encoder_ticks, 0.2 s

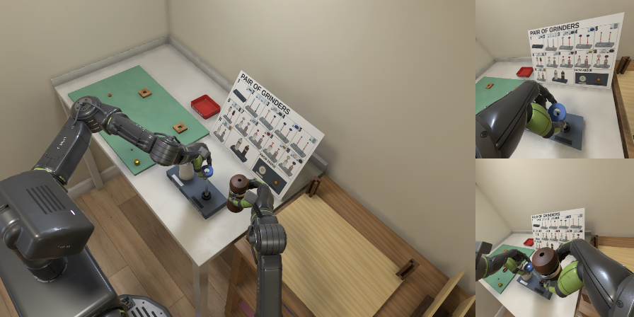R joints 62 39 -30 108 -100 72 -116, 498 -72 280, -11 81 -58, 99 15 1, 41, tips 15 17 124, 24 73 125, 6 74 125, -10 43 56, -22 42 51. L joints 100 37 -86 114 60 -92 117, 518 100 189, 21 -31 -93, -82 -57 0, 24, tips 15 -19 124, 15 -70 125, 6 -45 63, -11 -42 56, -22 -42 51. Torso joints 323. Base. Camera 82 -447 1113, 46 44 -78, 75 -65 7
2757,2490,1704,3279,914,2862,734,41,15,17,124,24,73,125,6,74,125,-10,43,56,-22,42,51,3190,2465,1074,3344,2728,999,3378,24,15,-19,124,15,-70,125,6,-45,63,-11,-42,56,-22,-42,51,323,0,0,2048

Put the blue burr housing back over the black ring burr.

2757,2490,1704,3279,915,2862,734,26,17,49,115,22,59,122,6,57,119,-11,42,56,-21,41,52,3153,2471,1048,3361,2682,1020,3403,8,16,-32,122,16,-59,123,6,-44,63,-11,-43,56,-21,-41,52,323,0,0,2048
